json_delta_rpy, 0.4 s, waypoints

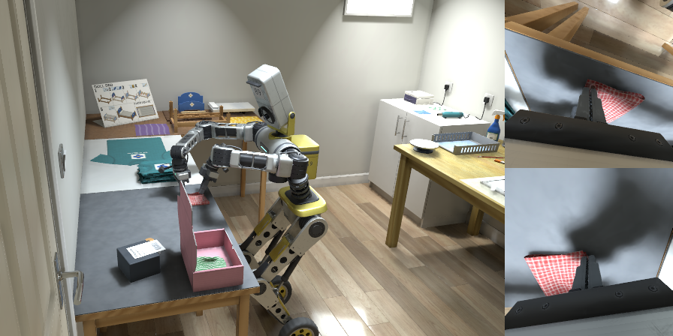R 456 -137 18, -8 3 -100, 11 -99 -4, 2. L 368 -134 26, 40 5 -92, -11 99 1, 2. Base. Camera 765 1812 955, -29 -88 -38, -95 30 4

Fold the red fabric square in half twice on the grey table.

{"right": {"position": {"x": -0.9, "y": 8.8, "z": 30.6}, "rotation": {"roll": -1.9, "pitch": -0.5, "yaw": 0.0}, "grip": 0.01}, "left": {"position": {"x": -0.9, "y": 9.0, "z": 21.5}, "grip": 0.01}, "base": {"forward": 0.0, "left": -0.1, "turn_left": 0.0}}
